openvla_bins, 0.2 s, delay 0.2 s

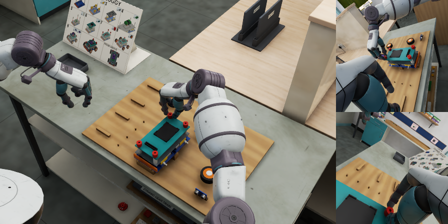R 8 0 1400, -8 64 76, -76 -54 37, 5, tips 17 39 153, 27 71 156, 9 56 87. L -309 -31 1293, -2 69 73, -99 7 -9, 14, tips 21 -34 153, 23 -82 155, 9 -55 93. Base. Camera 1905, 0 -69 -72

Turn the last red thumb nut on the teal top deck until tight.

128 128 128 128 128 128 22 126 120 129 127 135 129 128 128 128 128 128 128 128 128 128 30 128 128 128 128 128 128 128 128 128 128 128 128
